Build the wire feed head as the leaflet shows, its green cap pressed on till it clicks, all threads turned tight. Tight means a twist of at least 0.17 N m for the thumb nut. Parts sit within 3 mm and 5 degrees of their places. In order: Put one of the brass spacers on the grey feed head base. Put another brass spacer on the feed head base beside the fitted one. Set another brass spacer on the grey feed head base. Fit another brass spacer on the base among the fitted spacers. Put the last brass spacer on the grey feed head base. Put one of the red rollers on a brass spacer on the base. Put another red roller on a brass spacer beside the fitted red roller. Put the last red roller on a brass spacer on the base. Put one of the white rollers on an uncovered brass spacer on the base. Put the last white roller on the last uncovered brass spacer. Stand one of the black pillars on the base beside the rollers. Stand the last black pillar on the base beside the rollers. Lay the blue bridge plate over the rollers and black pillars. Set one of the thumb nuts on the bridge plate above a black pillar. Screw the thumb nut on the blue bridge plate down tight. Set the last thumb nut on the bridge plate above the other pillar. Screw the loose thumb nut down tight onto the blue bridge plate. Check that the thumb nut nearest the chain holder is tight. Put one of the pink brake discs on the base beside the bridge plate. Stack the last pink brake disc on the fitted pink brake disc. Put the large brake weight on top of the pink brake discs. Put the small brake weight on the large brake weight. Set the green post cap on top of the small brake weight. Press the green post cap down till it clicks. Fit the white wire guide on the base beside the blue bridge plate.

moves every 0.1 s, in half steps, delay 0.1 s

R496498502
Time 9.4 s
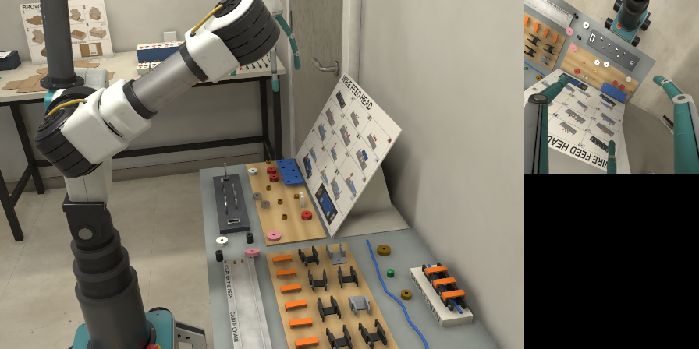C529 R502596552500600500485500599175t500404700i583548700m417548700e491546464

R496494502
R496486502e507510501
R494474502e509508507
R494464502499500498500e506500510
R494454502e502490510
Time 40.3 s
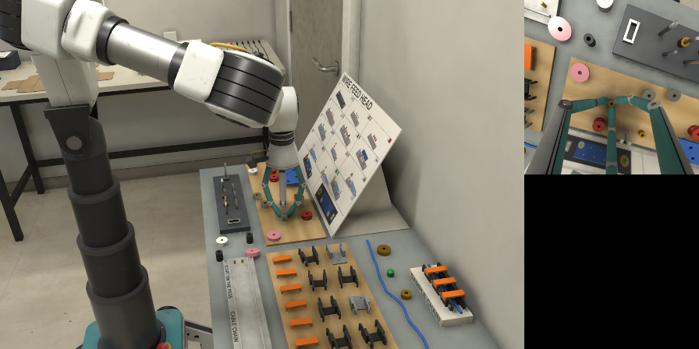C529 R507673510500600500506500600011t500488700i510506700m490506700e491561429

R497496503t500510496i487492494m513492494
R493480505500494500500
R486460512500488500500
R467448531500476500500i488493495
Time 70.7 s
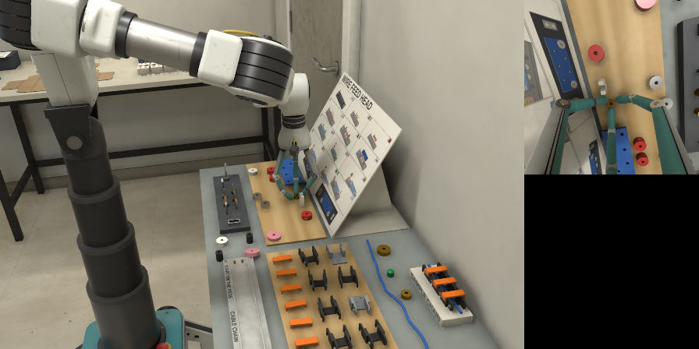C529 R516673533500600500417500556015t500487699i513507699m488507699e496561452

Rt500504500i497498500m503498500
Rt500504500i497498500m504498500
Rt500502499i497498499m503498499
Rt500506498i492495497m508495497
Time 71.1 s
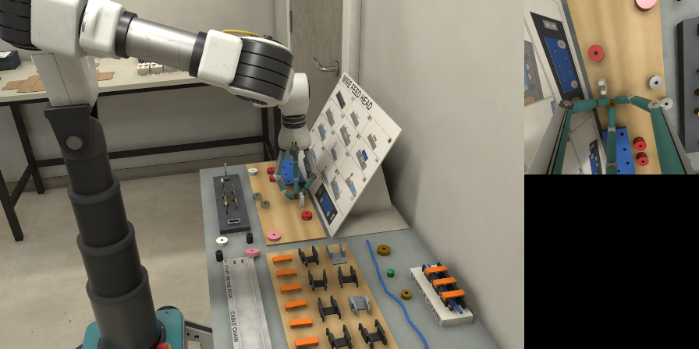C529 R516673533501600500417500556011t500489700i511506700m489506700e496561452

Rt500510496i486492494m513492494
hold
R496496502
R492474501500502500500m512493495
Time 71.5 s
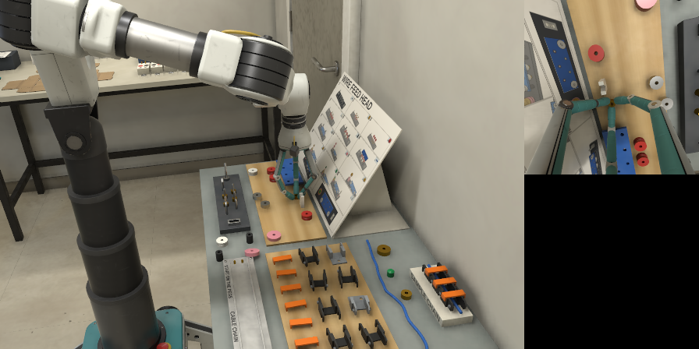C529 R516673533500600500417500556009t500490699i510506699m491505699e496561452

R481452497500506500500e507472484
R451440486500514500500e505466464
R415446472498518501500e498476449
R387460462498522501500e493490440
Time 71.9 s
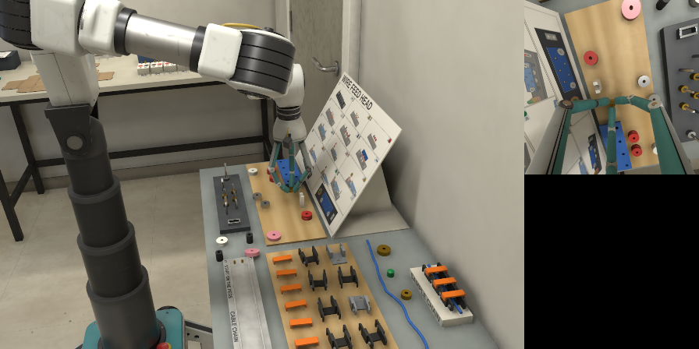C529 R511666532501600500420500560009t500490699i510506699m491505699e497558449

R375474458498524501500e487506443
R370486456499524503500e484512446
R373492459501522502500
R396500467501518502500
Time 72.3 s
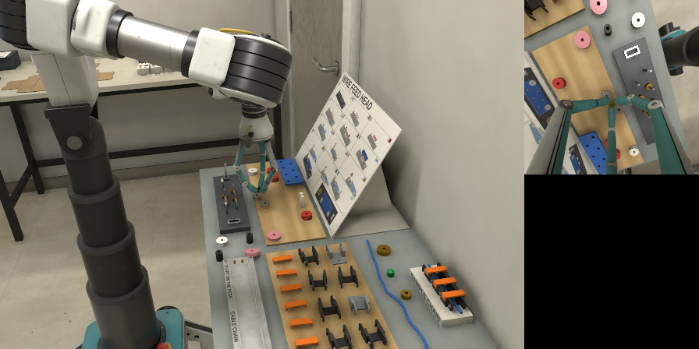C529 R487661523500600500430500572009t500490699i510506699m491506699e495558438

R421508476498514501500
R456508488498508501500
R480504498
hold
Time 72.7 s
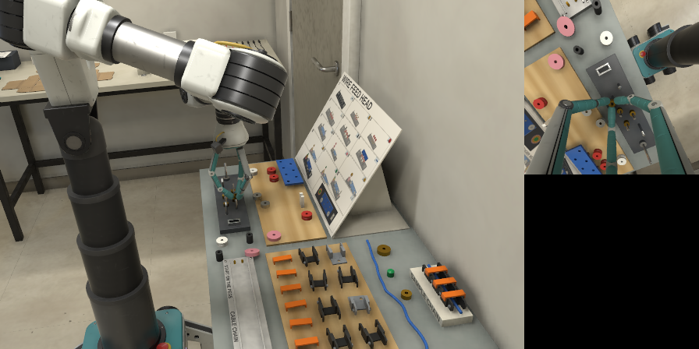C529 R477663520500600500435500576009t500490699i510506699m491506699e493562435

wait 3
R500498500
R500500500
R500504500
R498508501
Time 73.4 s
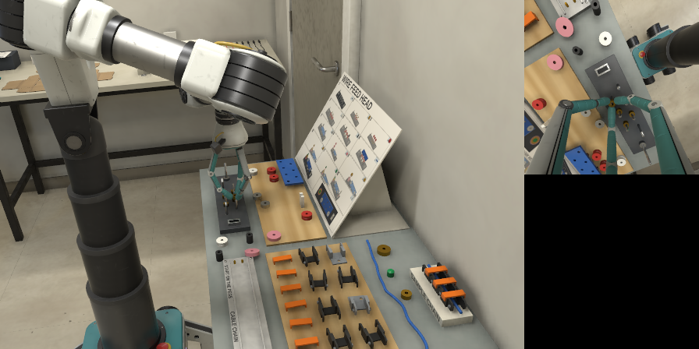C529 R477663520500600499435500576009t500490699i510506699m491506699e493562435

R498510501
R499510503
R499510503
R498512501i488491495
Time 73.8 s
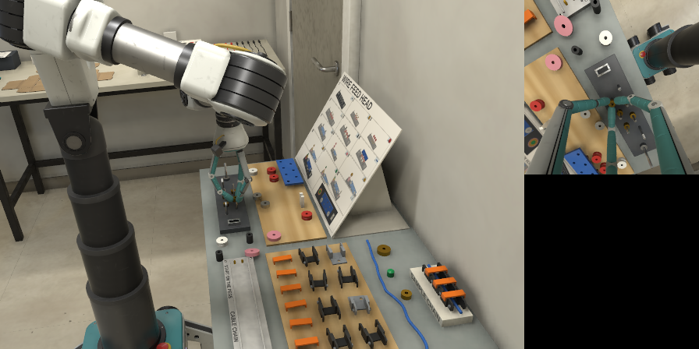C529 R477665520500600499435500576009t500490699i510506699m491506699e492563435

R498512501
R496512502
R496512502
R496512502
